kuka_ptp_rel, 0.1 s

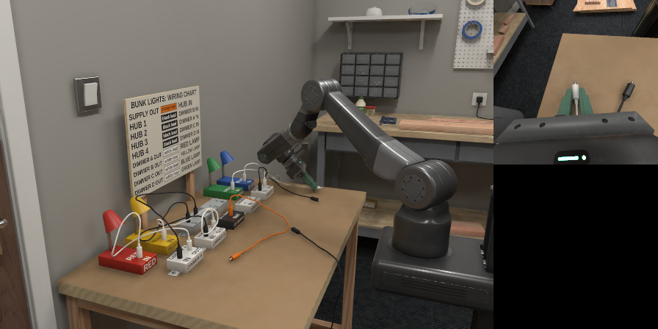R joints 30 69 56 -28 90 -34, 461 -419 24, -67 -15 -72, -22 98 0, 12. Torso joints 425. Base. Camera 81 1183 567, 37 -89 -27, -92 -38 -1

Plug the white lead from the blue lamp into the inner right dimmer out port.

PTP_REL {A1 -0.20, A2 -3.17, A3 1.39, A4 2.44, A5 -1.40, A6 -0.79}
GRIP(0.5)
